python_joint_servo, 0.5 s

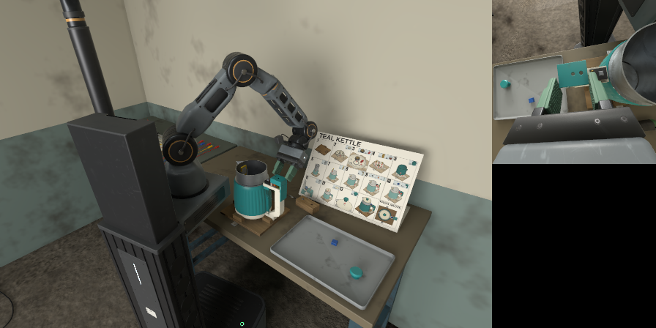R joints 45 39 103 -22 81 161, 251 -293 223, -70 18 -69, 24 97 0, 46. Torso joints 590. Base. Camera -554 -617 736, 76 45 -47, 48 -87 -6
arm.servo_j([0.790, 0.678, 1.799, -0.388, 1.411, 2.807])
arm.gripper.move(0.046)
torso.move(0.590)
base.move(0.000, 0.000, 0.000)

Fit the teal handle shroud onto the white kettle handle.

arm.servo_j([0.770, 0.757, 1.761, -0.393, 1.428, 2.837])
arm.gripper.move(0.036)
